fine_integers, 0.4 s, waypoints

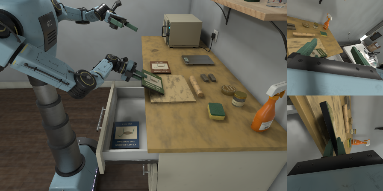R 509 122 973, 89 -2 -46, 46 -1 89, 14. L 427 172 1241, 71 -66 -23, -58 -74 33, 110. Camera 479 -819 1477, 2 83 -55, 100 -3 0
50858,12180,97253,15628,15269,9337,1393,42732,17221,124126,20201,-4046,13862,11000

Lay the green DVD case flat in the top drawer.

50822,12196,99207,15707,15360,9259,955,42757,17225,124118,20205,-4045,13861,11000
